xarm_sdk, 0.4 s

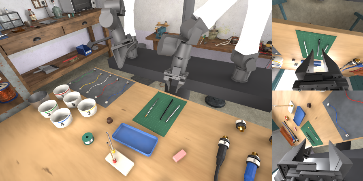R 340 -161 164, 25 49 -83, -64 -56 -52, 75. L 278 71 64, 40 -4 -92, -16 98 -12, 28. Camera 763 246 474, -62 -48 -62, -55 83 -10
right.set_servo_cartesian([340.2, -161.3, 163.7, -147.9, 10.2, -42.7])
right.set_gripper_position(850)
left.set_servo_cartesian([278.4, 71.1, 64.4, -172.6, 22.6, -167.8])
left.set_gripper_position(317)

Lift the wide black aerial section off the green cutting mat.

right.set_servo_cartesian([343.8, -162.0, 163.1, -149.0, 13.3, -46.2])
left.set_servo_cartesian([278.6, 58.3, 52.1, -176.0, 29.4, -175.9])
